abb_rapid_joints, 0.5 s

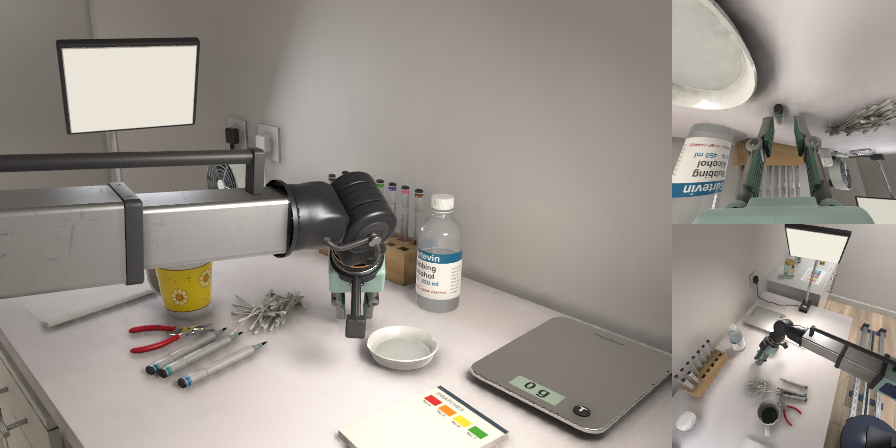R joints 10 85 104 131 32 -69 -68, 816 -26 30, 38 44 -82, -76 65 0, 26. Torso joints 535. Camera 280 -613 422, 62 72 -32, 76 -65 -1
MoveAbsJ [10.4,85.1,103.8,130.7,32.4,-68.9,-67.6], vmax, fine, tool0;
g_MoveTo 26.1;
Set_torso [535.2];

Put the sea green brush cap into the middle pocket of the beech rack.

MoveAbsJ [10.1,84.8,100.8,127.6,32.3,-68.5,-67.4], vmax, fine, tool0;
